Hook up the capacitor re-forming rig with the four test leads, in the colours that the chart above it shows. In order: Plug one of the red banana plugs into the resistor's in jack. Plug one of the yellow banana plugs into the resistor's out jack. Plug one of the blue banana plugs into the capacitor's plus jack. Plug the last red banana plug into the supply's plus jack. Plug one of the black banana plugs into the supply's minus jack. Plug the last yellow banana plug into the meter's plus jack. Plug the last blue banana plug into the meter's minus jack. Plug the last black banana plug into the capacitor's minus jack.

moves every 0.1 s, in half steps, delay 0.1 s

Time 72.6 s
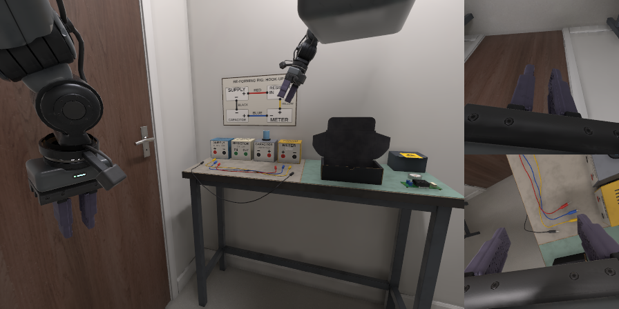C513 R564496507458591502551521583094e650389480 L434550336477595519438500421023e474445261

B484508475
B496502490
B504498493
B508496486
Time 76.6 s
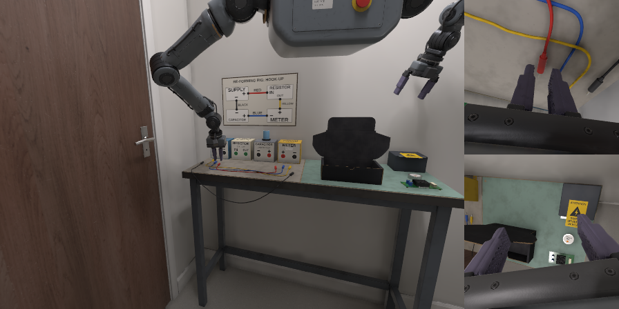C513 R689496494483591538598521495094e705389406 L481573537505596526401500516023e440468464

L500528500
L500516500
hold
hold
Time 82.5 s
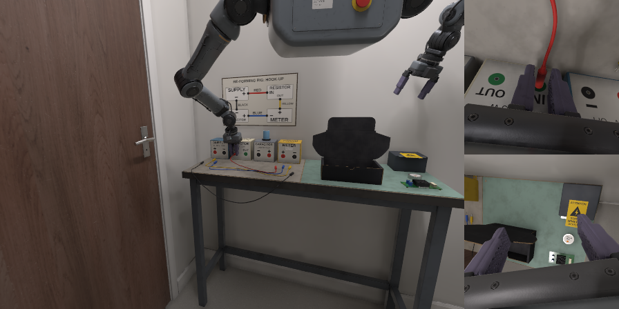C513 R688496494482591538598521495094e705389406 L502571562510595528407500536022e457478482

hold
L500492497
L499480493
L485468490
L466464488
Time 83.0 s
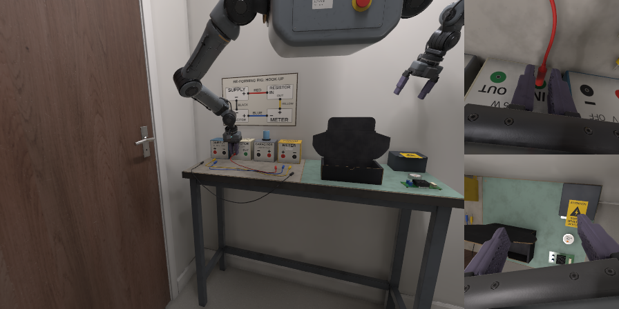C513 R688496494482591538598521495094e705389406 L502569561510595528407500536022e456477482

L439472491
L416492502
L405506507
L404508509
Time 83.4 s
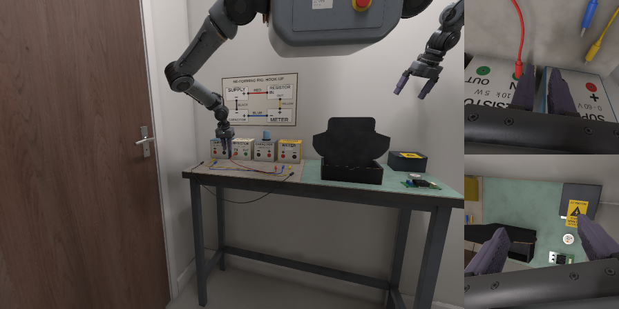C513 R688496494482591538598521495094e705389406 L490564560510595528407500536022e449472478

L419506508501498499500
L445506506
L472504502500500500500
L490500501
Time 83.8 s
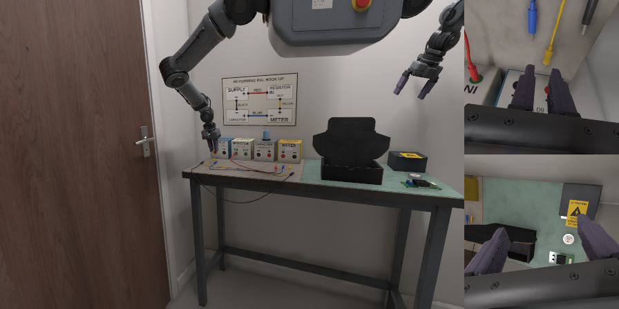C513 R688496494482591538598521495094e705389406 L472565561511595529406500535022e445468476

L499500501
hold
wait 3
L501500501
hold
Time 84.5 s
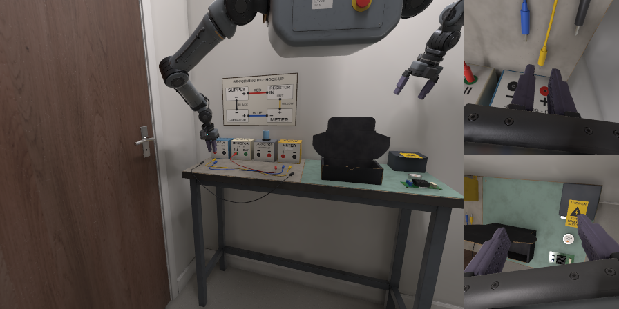C513 R688496494482591538598521495094e705389406 L471566561511595529406500535022e445468476

hold
hold
L501508501
L501520504
L503536509
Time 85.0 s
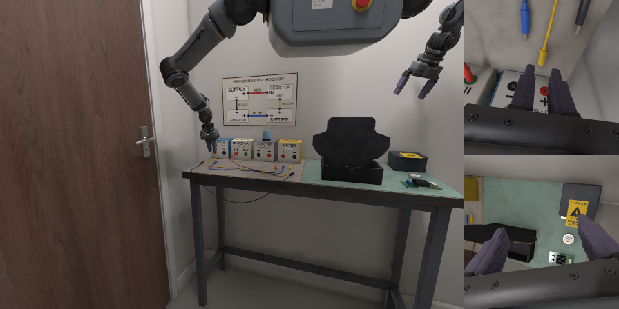C513 R688496494482591538598521495094e705389406 L471566562511595529406500535022e446469476

L504544513500502500500
L505542509e522514518
L501534504
L499526501
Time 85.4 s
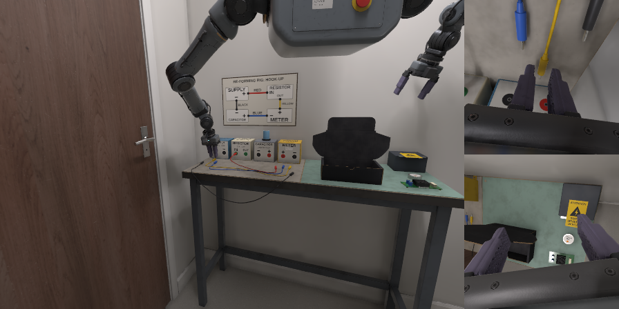C513 R689496494482591538598521495094e705389406 L472575564511595528407500536022e451472480

L500520500
hold
hold
L499500501500500500478
